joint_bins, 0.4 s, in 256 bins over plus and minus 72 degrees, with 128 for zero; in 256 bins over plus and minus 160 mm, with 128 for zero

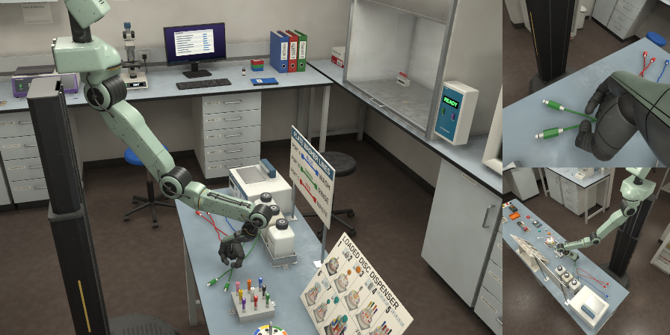R joints 37 33 51 2 -114 -145, 444 -312 52, -17 -27 -95, -41 89 -18, 5, tips 22 39 129, 24 73 131, 8 52 90, -14 49 80. Torso joints 825. Base. Camera 93 -1668 1208, 27 85 -46, 95 -30 1

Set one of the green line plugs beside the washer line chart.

129 130 117 127 128 121 11 128 128 129 128 128 128 128 128 128 128 128 128 128 128 128 128
